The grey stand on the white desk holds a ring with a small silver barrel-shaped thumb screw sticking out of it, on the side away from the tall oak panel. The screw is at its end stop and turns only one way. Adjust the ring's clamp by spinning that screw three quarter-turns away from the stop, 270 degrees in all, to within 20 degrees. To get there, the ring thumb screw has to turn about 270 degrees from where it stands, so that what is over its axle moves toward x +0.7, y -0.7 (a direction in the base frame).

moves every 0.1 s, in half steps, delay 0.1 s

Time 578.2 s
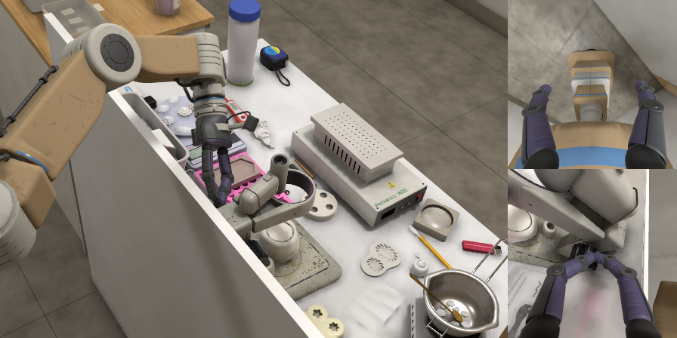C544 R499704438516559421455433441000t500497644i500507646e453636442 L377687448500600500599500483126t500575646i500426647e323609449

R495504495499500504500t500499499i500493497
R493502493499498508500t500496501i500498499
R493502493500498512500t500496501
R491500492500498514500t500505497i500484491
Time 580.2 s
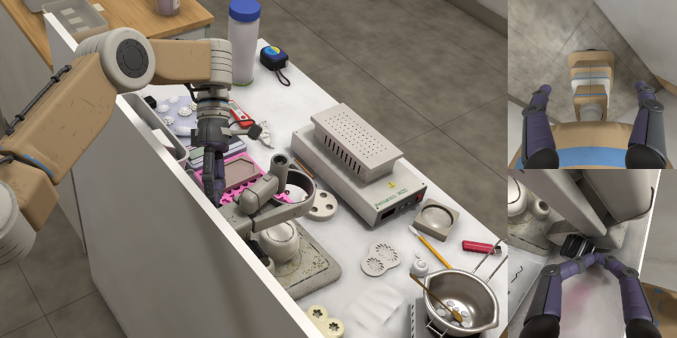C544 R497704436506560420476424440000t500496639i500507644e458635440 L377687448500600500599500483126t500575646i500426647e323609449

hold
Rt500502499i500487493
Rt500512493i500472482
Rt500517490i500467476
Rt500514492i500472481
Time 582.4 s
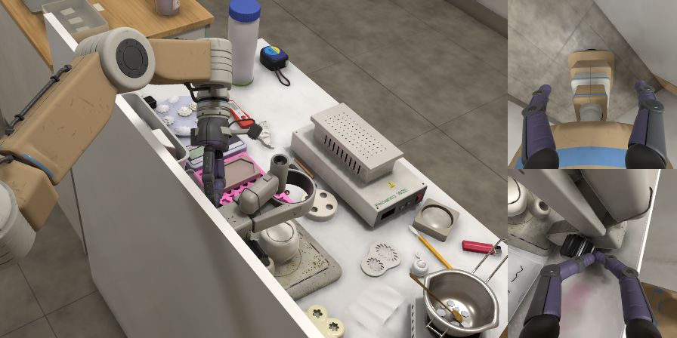C544 R497704436506560420476424440000t500495640i500508646e458635440 L377687448500600500599500483126t500575646i500426647e323609449

Rt500515490i500470477
Rt500510494i500477485
Rt500503498i500485492
Rt500497502i500494498
Rt500492505i500503503
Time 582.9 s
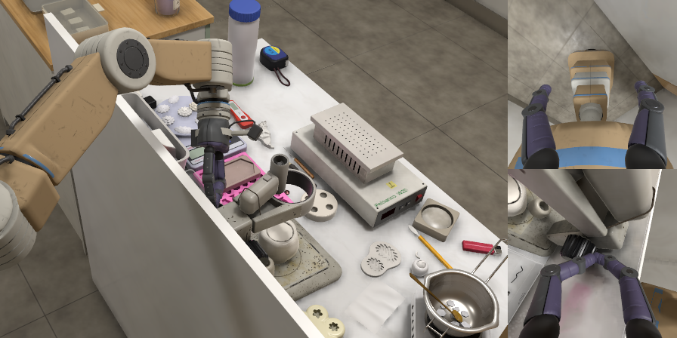C544 R497704436506560420476424440000t500497638i500506644e458635440 L377687448500600500599500483126t500575646i500426647e323609449

Ri500503502
Rt500496502i500498499
Rt500506497i500482489
Rt500515491i500470478
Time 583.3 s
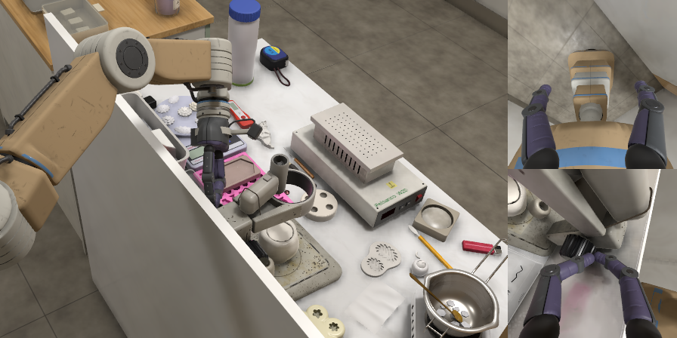C544 R497704436506560420476424440000t500495639i500508646e458635440 L377687448500600500599500483126t500575646i500426647e323609449

Rt500515490i500471477
Rt500510494i500478485
Rt500503498i500486492
Rt500497502i500494498
Rt500492505i500503503
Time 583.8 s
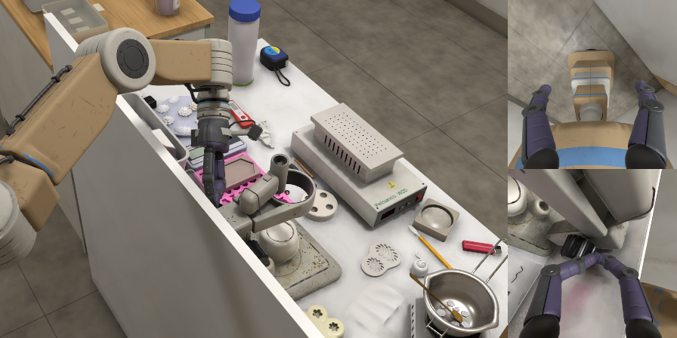C544 R497704436506560420476424440000t500497638i500506644e458635440 L377687448500600500599500483126t500575646i500426647e323609449

hold
Rt500496503i500498500
Rt500506497i500482489
Rt500516491i500468477
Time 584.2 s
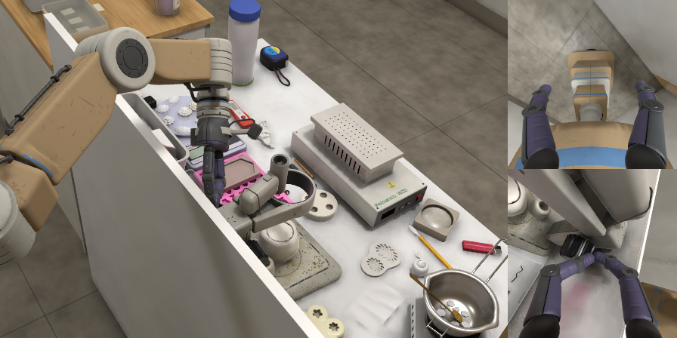C544 R497704436506560421476424440000t500495640i500508646e458635440 L377687448500600500599500483126t500575646i500426647e323609449

Rt500516490i500469477
Rt500513493i500474482
R496490501t500501498i500486490
R495482505t500479505i500512502
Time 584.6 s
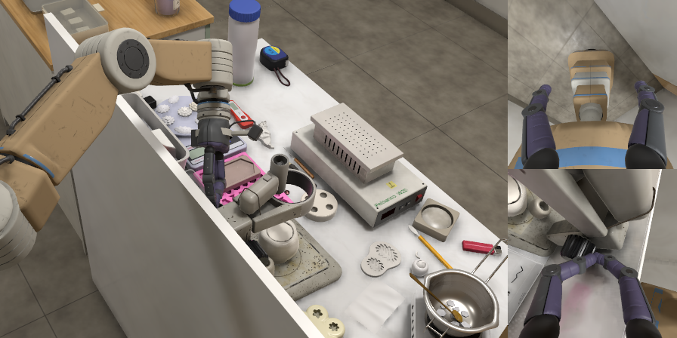C544 R497704436506560420476424440000t500498638i500506644e458635440 L377687448500600500599500483126t500575646i500426647e323609449

R495482507500498502500t500462506i500534505
R495488507499496504500t500463505i500537505
R496492511499492508500t500472504i500527503e500510500
R496492511498488512500t500485502i500511499e501512504
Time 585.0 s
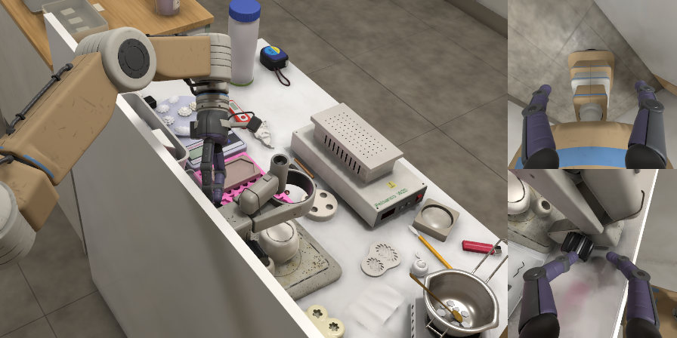C544 R496702439506560421478423440054t500464644i500535649e459634439 L377687448500600500599500483126t500575646i500426647e323609449

R493490515498486514500t500499501i500502499e497512504
R493494515497484516500t500504501i500499499e495516505
R494500513497484516500i500498499e493518505
R494504511498484514500t500504500i500498499e495520507
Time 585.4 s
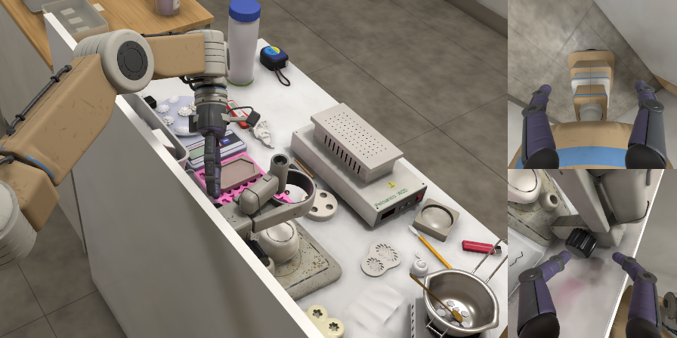C544 R496701442508560420493420440064t500459645i500539648e458636440 L377687448500600500599500483126t500575646i500426647e323609449

R497508508498484514500i500498499e497522508
R497510506497486516500t500502500e497524508
R498512502497486516500i500499500
R496514499498484514500i500499500
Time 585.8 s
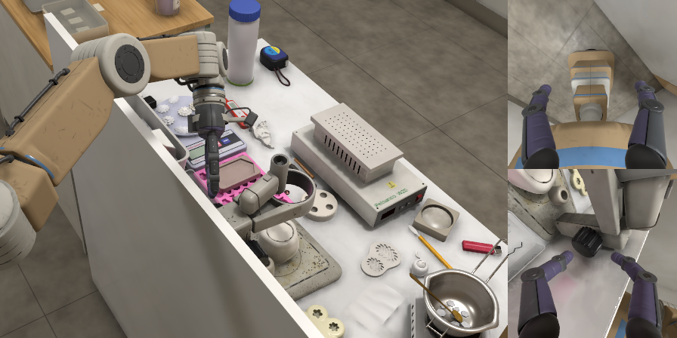C544 R496703444509559420508419442058t500462645i500537647e456639441 L377687448500600500599500483126t500575646i500426647e323609449

R498516498498484514500
R499516496498484514500t500501500
R499518492498486514500i500499500
R497516491500486514500
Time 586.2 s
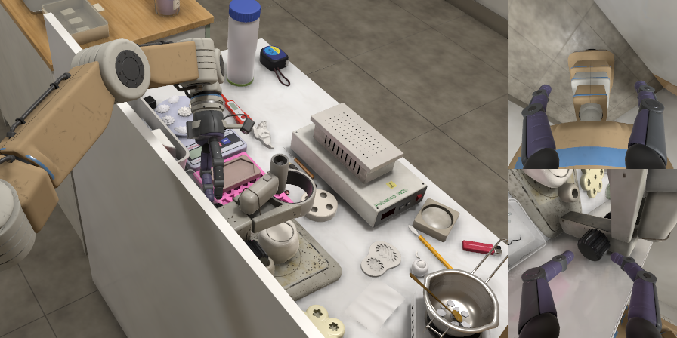C544 R496707445513559420523420445057t500463646i500537647e456642442 L377687448500600500599500483126t500575646i500426647e323609449

R497512491500490512500
R497506493499494508500
hold
R497498495500498500500
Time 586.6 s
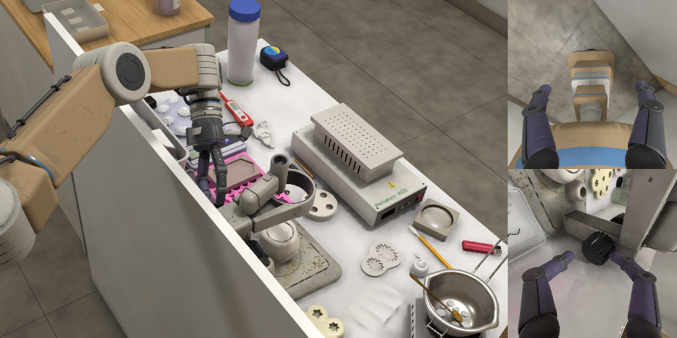C544 R496710444513559420532421447056t500463646i500536647e456643442 L377687448500600500599500483126t500575646i500426647e323609449

R497496495
hold
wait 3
R497500495
R495506495
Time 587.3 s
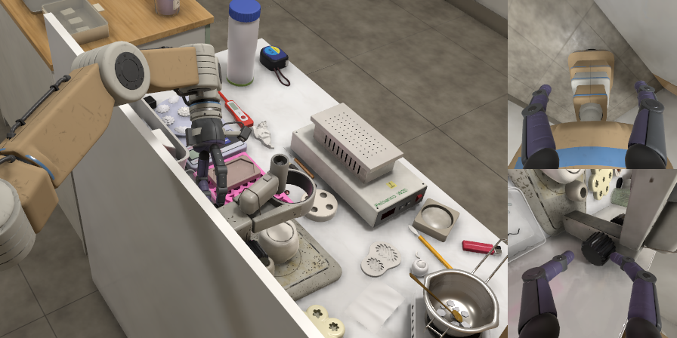C544 R496710444514559420532421448056t500463646i500536647e456643442 L377687448500600500599500483126t500575646i500426647e323609449

R493508495
R493506495
R495502495
R495502493
